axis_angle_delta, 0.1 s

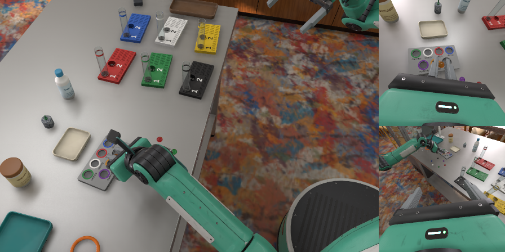R 525 -100 1135, 45 73 -52, 87 -49 6, 110. L 820 341 899, 74 -22 -63, -27 -96 2, 17. Camera 442 692 1692, 24 -53 -81, -91 -42 0

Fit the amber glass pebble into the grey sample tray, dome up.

right position: 0.0 0.0 0.0; rotation: 0.46 -0.84 0.28 0.1
left position: 1.3 0.9 -1.3; rotation: 0.49 -0.54 0.69 0.4; gripper: 1.1
